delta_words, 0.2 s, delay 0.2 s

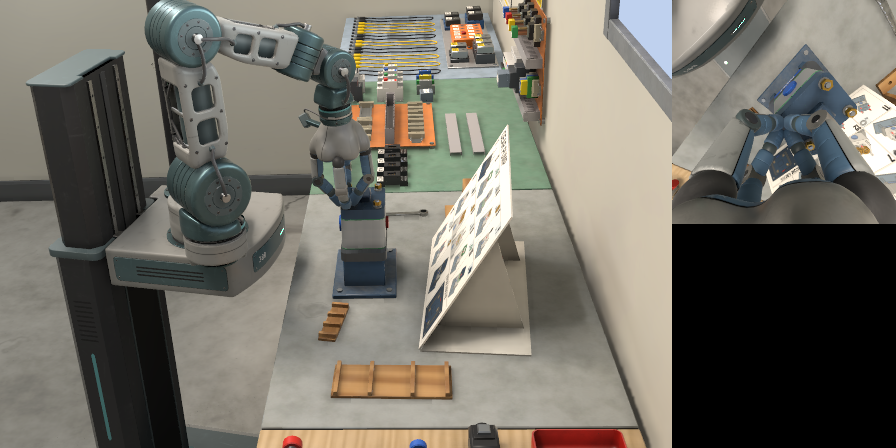R -18 721 1571, 6 100 6, 99 -6 -9, 5, tips 0 -12 158, 12 0 158, 0 12 158, -12 0 158. Base. Camera 1713, -2 44 90, 100 5 0

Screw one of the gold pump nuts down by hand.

R down 3 away 1 tipaway 3 cw 52 tipleft 3 close 5t500503499i496500498m500498499r504500498 B500500500
